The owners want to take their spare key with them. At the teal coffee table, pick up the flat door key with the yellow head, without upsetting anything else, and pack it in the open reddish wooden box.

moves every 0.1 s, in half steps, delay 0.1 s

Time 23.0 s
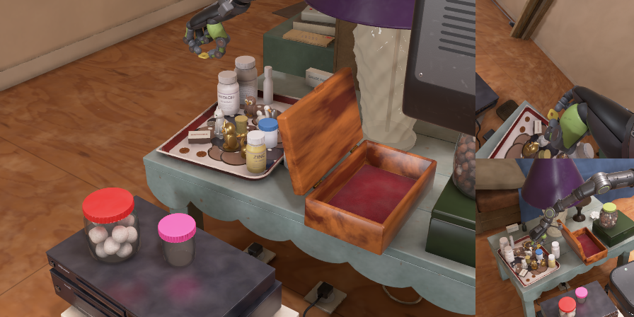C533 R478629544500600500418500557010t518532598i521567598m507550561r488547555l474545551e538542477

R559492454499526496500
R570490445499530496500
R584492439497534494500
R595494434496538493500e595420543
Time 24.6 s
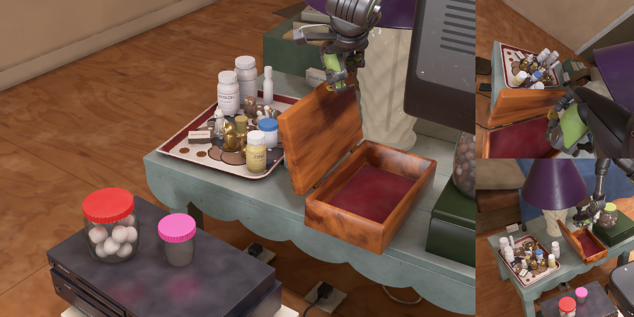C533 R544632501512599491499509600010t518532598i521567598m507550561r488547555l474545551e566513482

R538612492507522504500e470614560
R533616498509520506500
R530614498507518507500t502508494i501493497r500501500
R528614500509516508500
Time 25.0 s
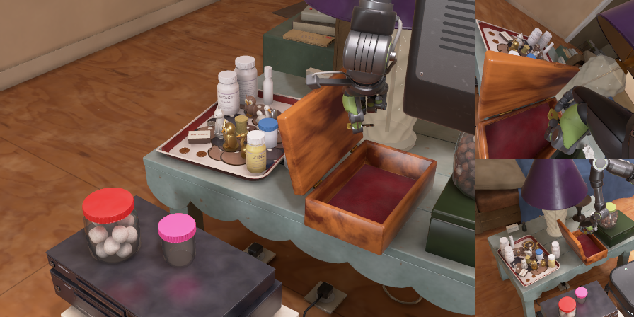C533 R550651500508599493512506599010t518532598i521567598m507550561r488547555l474545551e561530491

R525614500507514507500
R521612498507512507500
R513604498506508506500
R507594498504504504500
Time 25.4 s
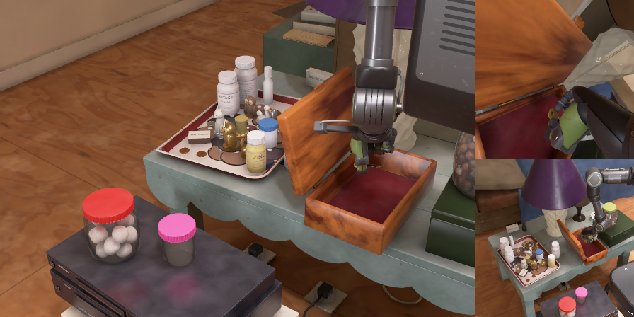C533 R556675500503600498522501597010t519533597i521567598m507550561r488548555l474545551e557559493

R501578499503500503500
R501566499503500503500
R500552497
R501538499501500501500
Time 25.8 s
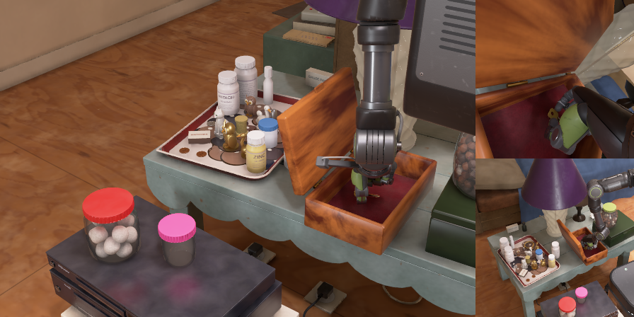C533 R556689500501600500523500597010t519533597i521567598m507550561r488548555l474545551e556569490

R499520499
hold
hold
Rt500505498i501494498
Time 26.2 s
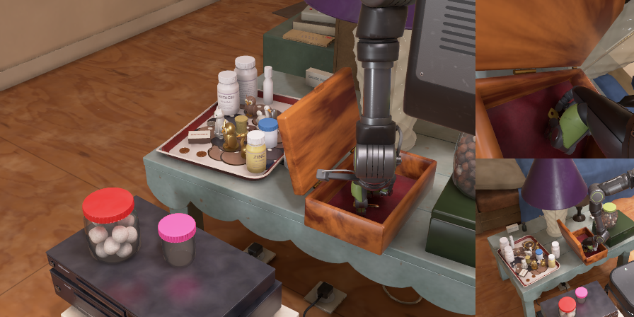C533 R556694500501600500523500597010t519533597i521568598m507550561r488548555l474545551e556574488

R500494500t500502499i500498499
R499484499t500499500i500501500
R500472500t500498500i500502500
R500454497t500497500
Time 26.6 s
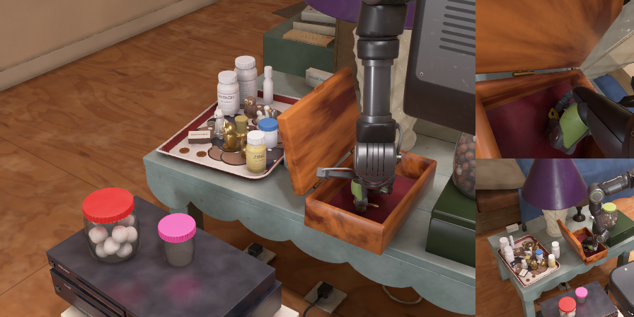C533 R556693500500600500523500597010t519532597i521568598m507550561r488548555l474545551e556574489

R501440499t500494500i499506500m500500503r500499502l500500501
R499422499t500494501i499507500m500500505r500498503l500499503
R499410496r500499506l500499505
R491400486m500500505
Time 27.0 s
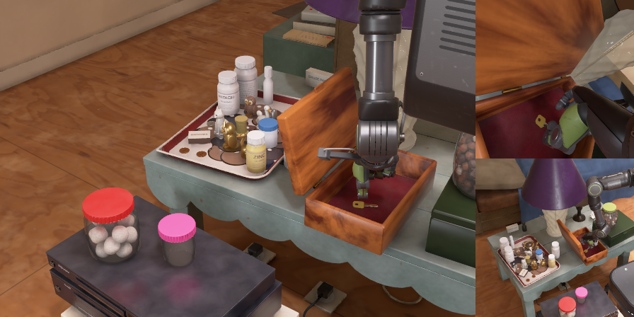C533 R556679499500600500523500597020t519526597i520575598m507550565r488546558l474544553e557560493

R487400473500500500500t500499500m500500505
R483410466r500500503l500500503
R483426466m500500503
R488454478e508466500
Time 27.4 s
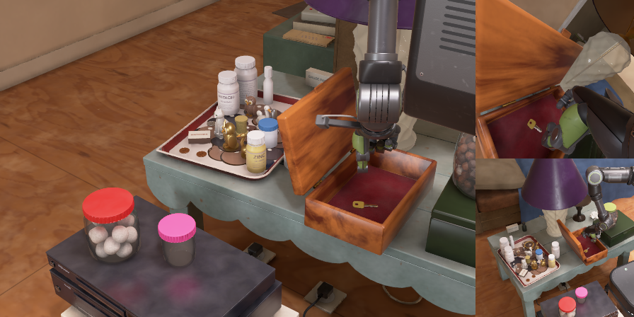C533 R553661494500600500523500597022t519525597i520576598m507550570r488547563l474544557e558545493

Re509486503
hold
R499500499
R499498499
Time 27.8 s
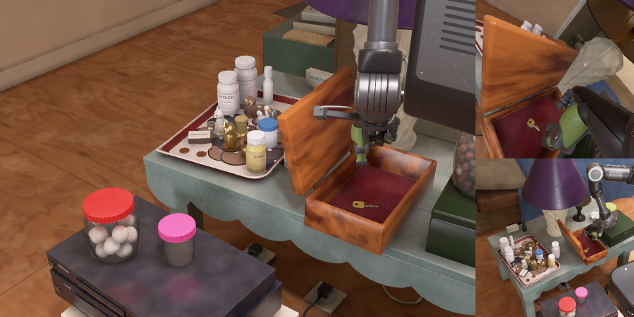C533 R553659493500600500523500597022t519525597i520576598m507550571r488547563l474544558e559543494

hold
hold
hold
hold
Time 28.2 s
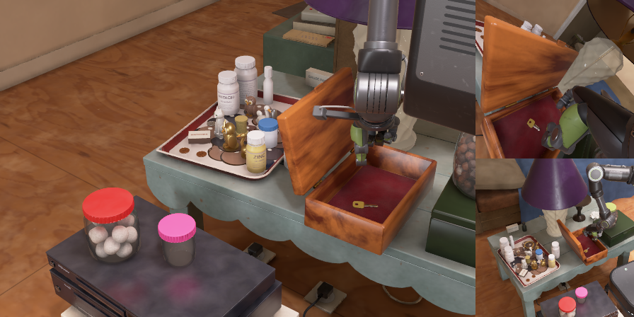C533 R552659493500600500523500597022t519525597i520576598m507550571r488547563l474544558e559543494

hold
hold
